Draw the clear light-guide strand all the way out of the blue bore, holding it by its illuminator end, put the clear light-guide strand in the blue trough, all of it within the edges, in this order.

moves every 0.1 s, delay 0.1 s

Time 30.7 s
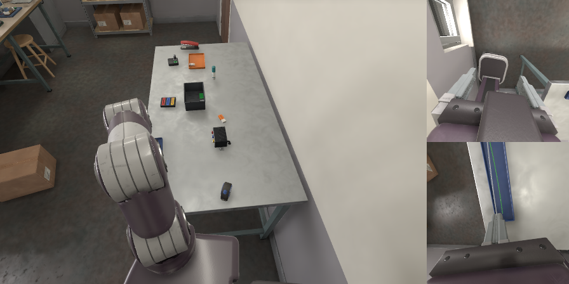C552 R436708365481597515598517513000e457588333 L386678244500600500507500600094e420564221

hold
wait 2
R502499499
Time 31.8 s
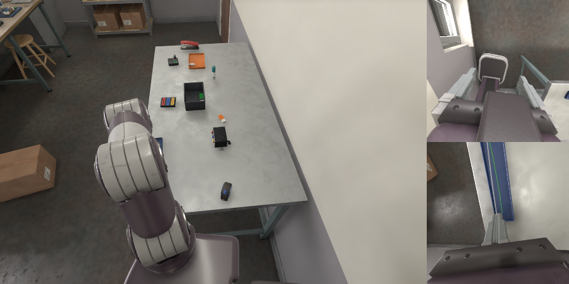C552 R437708365481597515598517513000e458588333 L386678244500600500507500600094e420564221

R501510510502498501500
R502515514502498501500
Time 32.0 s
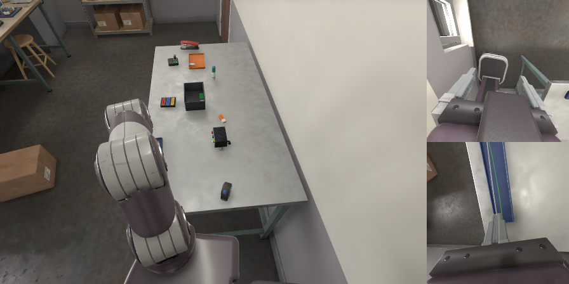C552 R437710367481597515598517514000e458589334 L386678244500600500507500600094e420564221

R502519513501498501500
R501520510501498500500
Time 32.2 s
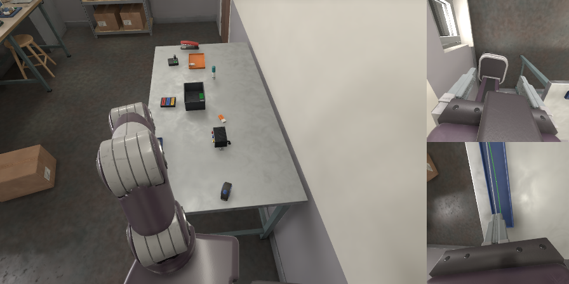C552 R437713370480597516597517516000e458593335 L386678244500600500507500600094e420564221

R501520505
R501519500
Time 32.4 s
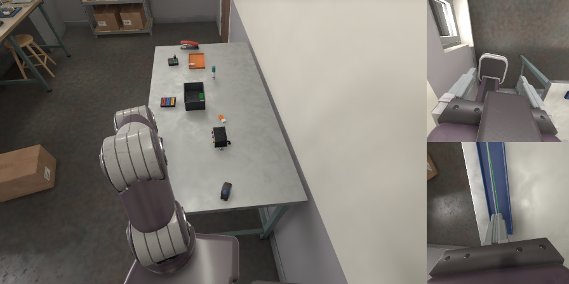C552 R437718372480597516597517517000e458598337 L386678244500600500507500600094e420564221

R501515498
R500511499
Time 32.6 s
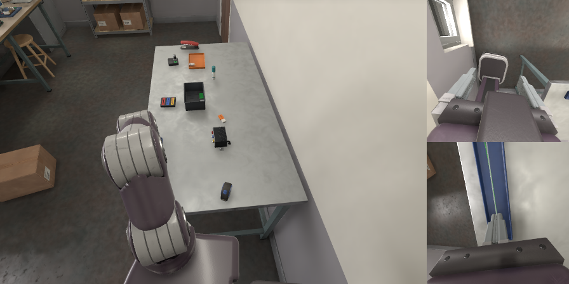C552 R437722372480597516597517518000e458603338 L386678243500600500507500600094e420564221

R500506499
R501502499
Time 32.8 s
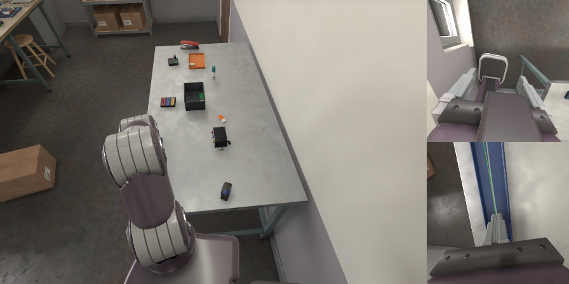C552 R437725372480597516597517518000e458605338 L386678244500600500507500600094e420564221

R501500499
hold
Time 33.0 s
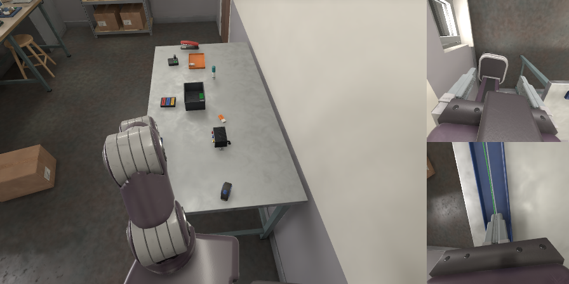C552 R437726372480597516597517518000e458606337 L386678244500600500507500600094e420564221

hold
hold
R501499499501500500513
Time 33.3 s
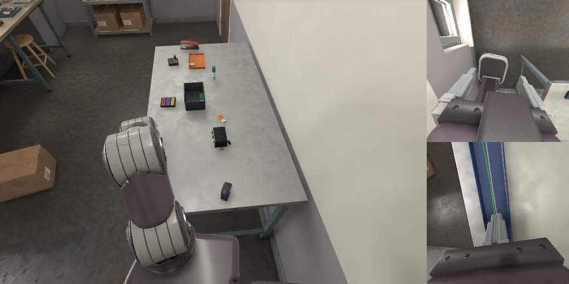C552 R437726372480597516597517518000e458606337 L386678244500600500507500600094e420564221

hold
hold
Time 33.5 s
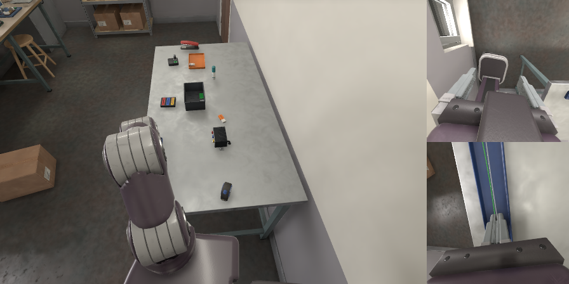C552 R437726372480597517597517518013e458607337 L386678244500600500507500600094e420564221

hold
R501495499
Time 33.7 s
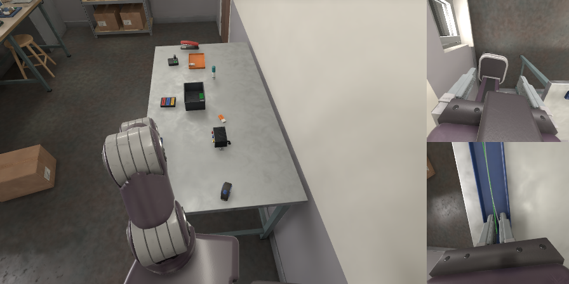C552 R437726372480596517597517518013e458607337 L386678244500600500507500600094e420564221

R501489499
R502477499
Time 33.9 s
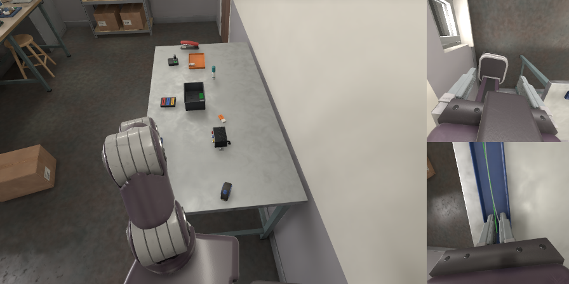C552 R437725372480596517597517518013e458606337 L386678244500600500507500600094e420564221

R503465498
R503454499501500501540
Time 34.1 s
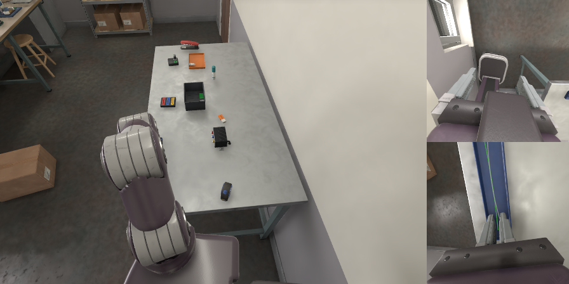C552 R437720372480596517597517518013e459602336 L386678243500600500507500600094e420564221

R503448501501501501540
R502447503502501500540
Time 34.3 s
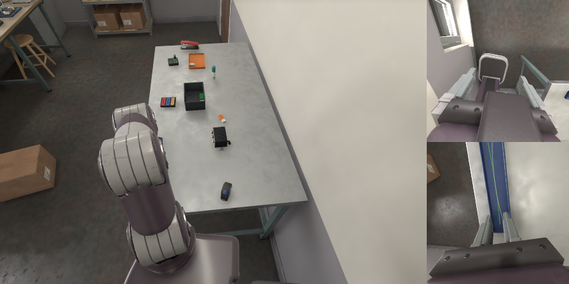C552 R438709372479596519597518518040e460593335 L386678244500600500507500600094e420564221

R502450503502500500540
R502459502501500500529
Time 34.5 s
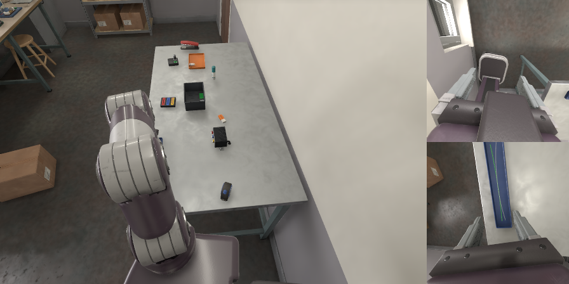C552 R438698373479596521597517517080e460583334 L386678244500600500507500600094e420564221

R502472501
R501484501500500500500
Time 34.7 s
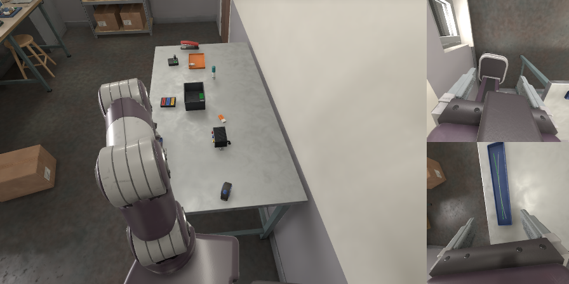C552 R438690374479595522597517518094e461574332 L386678244500600500507500600094e420564221

hold
R501498499
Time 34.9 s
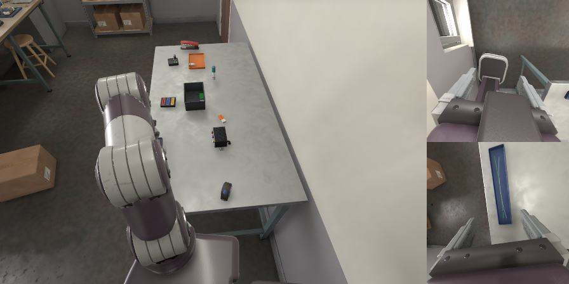C552 R438688374479595522597517517094e461571332 L386678244500600500507500600094e420564221

hold
hold
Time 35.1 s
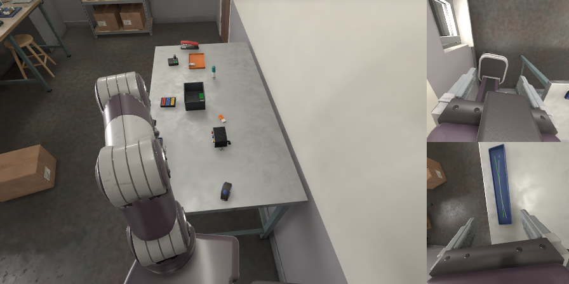C552 R438688374479595522597517517094e461571332 L386678244500600500507500600094e420564221

hold
hold
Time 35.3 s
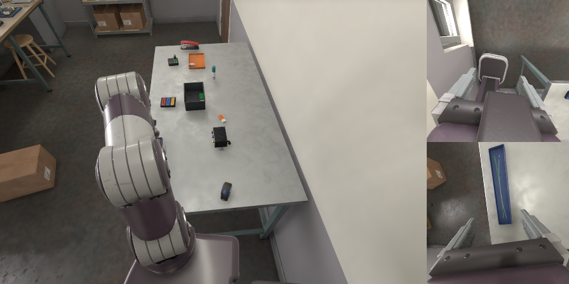C552 R438688374479595522597517517094e461571332 L386678244500600500507500600094e420564221

hold
hold
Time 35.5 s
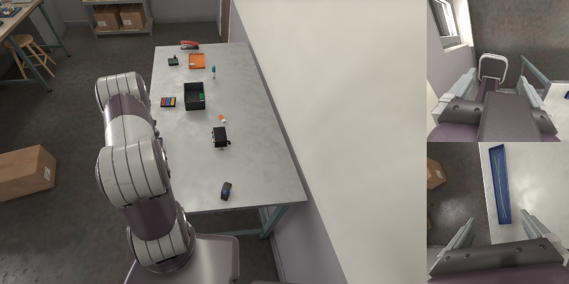C552 R438688374479595521597517517094e461571332 L386678244500600500507500600094e420564221

hold
